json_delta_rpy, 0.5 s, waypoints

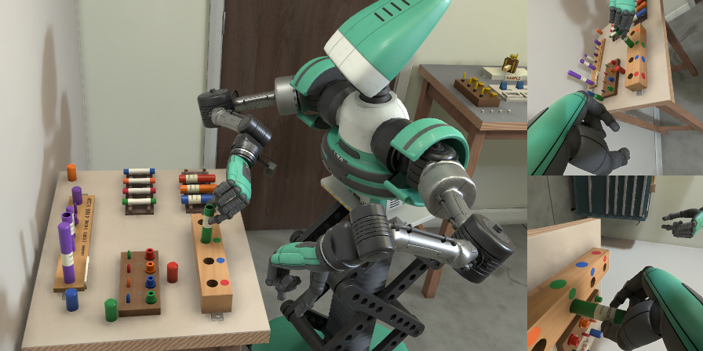R 502 58 109, 79 -2 -61, 3 100 1, 9, tips 16 29 124, 15 62 125, 7 44 66, -10 42 59, -21 40 53. L 526 422 187, 18 3 -98, -23 97 -1, 14, tips 15 -26 125, 15 -67 126, 6 -43 74, -10 -40 66, -22 -39 59. Base. Camera 956 1001 843, -45 -73 -51, -88 47 9

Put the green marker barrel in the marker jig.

{"right": {"position": {"x": 6.0, "y": 0.5, "z": -29.3}, "rotation": {"roll": -0.6, "pitch": 3.5, "yaw": 0.0}, "grip": 0.00, "thumb": {"thumb_x": -1.0, "thumb_y": 4.0, "thumb_z": -1.0}, "index": {"index_x": 0.5, "index_y": -5.7, "index_z": -1.8}, "middle": {"middle_x": 0.0, "middle_y": 0.1, "middle_z": 0.3}, "ring": {"ring_x": 0.0, "ring_y": 0.0, "ring_z": 0.6}, "little": {"little_x": 0.2, "little_y": 0.0, "little_z": 0.5}}, "left": {"position": {"x": 0.0, "y": -0.1, "z": 0.0}, "thumb": {"thumb_x": -0.6, "thumb_y": 0.0, "thumb_z": -0.4}, "index": {"index_x": -0.3, "index_y": -0.4, "index_z": 0.0}, "middle": {"middle_x": -0.1, "middle_y": -0.2, "middle_z": 0.8}, "ring": {"ring_x": -0.1, "ring_y": -0.1, "ring_z": 0.2}, "little": {"little_x": 0.2, "little_y": 0.0, "little_z": 0.0}}, "base": {"forward": -0.1, "left": -0.1, "turn_left": 0.0}}
